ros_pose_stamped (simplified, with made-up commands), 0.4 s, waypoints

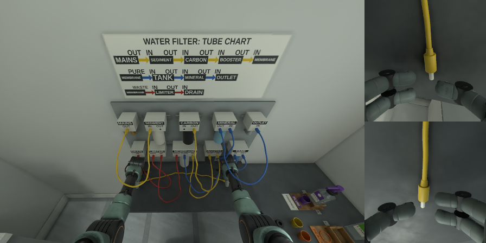R 496 -299 26, -1 -23 -97, 98 -22 4, 22, tips 0 -20 129, 12 19 131, -12 19 131. L 490 297 25, 1 22 -98, -98 -19 -5, 22, tips 0 20 129, 12 -19 130, -12 -19 130. Base. Head 0 41. Camera 137 0 861, 75 0 -66, 0 -100 0
right_pose: {position: {x: 0.4963, y: -0.2991, z: 0.0264}, orientation: {x: 0.776, y: 0.620, z: -0.079, w: 0.087}}
right_gripper: {position: 0.0215}
right_thumb: {thumb_x: 0.0000, thumb_y: -0.0200, thumb_z: 0.1294}
right_index: {index_x: 0.0115, index_y: 0.0186, index_z: 0.1309}
right_middle: {middle_x: -0.0115, middle_y: 0.0186, middle_z: 0.1308}
left_pose: {position: {x: 0.4895, y: 0.2971, z: 0.0251}, orientation: {x: -0.770, y: 0.629, z: 0.065, w: 0.088}}
left_gripper: {position: 0.0217}
left_thumb: {thumb_x: 0.0000, thumb_y: 0.0202, thumb_z: 0.1291}
left_index: {index_x: 0.0115, index_y: -0.0187, index_z: 0.1305}
left_middle: {middle_x: -0.0115, middle_y: -0.0186, middle_z: 0.1304}
base: {forward: 0.0000, left: 0.0000, turn_left: 0.000}
head: {pan: 0.001, tilt: 0.714}

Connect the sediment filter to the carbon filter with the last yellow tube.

right_pose: {position: {x: 0.4995, y: -0.2896, z: 0.0100}, orientation: {x: 0.774, y: 0.623, z: -0.072, w: 0.086}}
right_gripper: {position: 0.0211}
right_thumb: {thumb_x: 0.0000, thumb_y: -0.0201, thumb_z: 0.1294}
right_index: {index_x: 0.0115, index_y: 0.0185, index_z: 0.1310}
right_middle: {middle_x: -0.0115, middle_y: 0.0185, middle_z: 0.1309}
left_pose: {position: {x: 0.4919, y: 0.2724, z: 0.0091}, orientation: {x: -0.780, y: 0.616, z: 0.076, w: 0.083}}
left_gripper: {position: 0.0219}
left_thumb: {thumb_x: 0.0000, thumb_y: 0.0204, thumb_z: 0.1292}
left_index: {index_x: 0.0115, index_y: -0.0190, index_z: 0.1306}
left_middle: {middle_x: -0.0115, middle_y: -0.0189, middle_z: 0.1305}
base: {forward: 0.0000, left: 0.0002, turn_left: 0.000}
head: {pan: 0.001, tilt: 0.716}
